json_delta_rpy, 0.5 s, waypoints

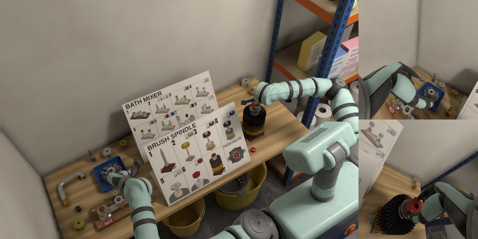R 534 -137 207, 1 1 -100, 84 -54 0, 20, tips 11 16 104, 12 60 105, 6 38 52. L 515 502 261, 66 -35 -66, -47 -88 0, 41, tips 13 -2 104, 12 -76 106, 5 -37 62. Base. Camera -192 533 1347, 57 -24 -78, -49 -87 -9

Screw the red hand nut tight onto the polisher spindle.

{"right": {"position": {"x": 0.8, "y": -2.7, "z": -2.0}, "rotation": {"roll": 0.2, "pitch": 0.2, "yaw": -0.1}, "grip": 0.09, "thumb": {"thumb_x": -0.2, "thumb_y": -0.3, "thumb_z": 0.1}, "index": {"index_x": -0.1, "index_y": 0.9, "index_z": 0.0}, "middle": {"middle_x": 0.0, "middle_y": 0.0, "middle_z": -0.1}}, "left": {"position": {"x": 0.6, "y": -0.1, "z": -0.2}, "thumb": {"thumb_x": 0.0, "thumb_y": 0.2, "thumb_z": -0.1}, "index": {"index_x": 0.1, "index_y": -0.4, "index_z": -0.1}, "middle": {"middle_x": 0.0, "middle_y": -0.2, "middle_z": -0.6}}, "base": {"forward": 0.3, "left": 0.1, "turn_left": 0.1}}
